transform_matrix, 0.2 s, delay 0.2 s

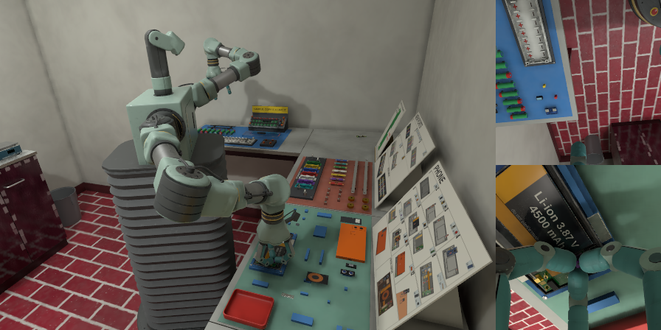R 349 -388 821, 0 0 -100, 10 -100 0, 6, tips 0 -11 133, 9 5 133, -10 6 133. L 164 587 1123, 0 0 -100, 0 -100 0, 142, tips 0 82 147, 71 -41 147, -71 -41 147. Base. Camera 281 -1075 1450, 1 91 -42, 100 -4 -6
right matrix: 0.995 0.097 -0.004 0.349 0.097 -0.995 0.002 -0.388 -0.003 -0.002 -1.000 0.821; gripper: 0.006; thumb: 0.000 -0.011 0.133; index: 0.009 0.005 0.133; middle: -0.010 0.006 0.133
left matrix: 1.000 0.000 -0.002 0.164 0.000 -1.000 -0.001 0.587 -0.002 0.001 -1.000 1.123; gripper: 0.142; thumb: 0.000 0.082 0.147; index: 0.071 -0.041 0.147; middle: -0.071 -0.041 0.147
base: 0.000 0.000 0.000

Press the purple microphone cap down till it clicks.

right matrix: 0.995 0.097 -0.004 0.349 0.097 -0.995 0.002 -0.388 -0.003 -0.002 -1.000 0.823; gripper: 0.010; thumb: 0.000 -0.013 0.133; index: 0.012 0.007 0.133; middle: -0.011 0.007 0.133
left matrix: 1.000 0.000 -0.002 0.164 0.000 -1.000 -0.001 0.588 -0.002 0.001 -1.000 1.123
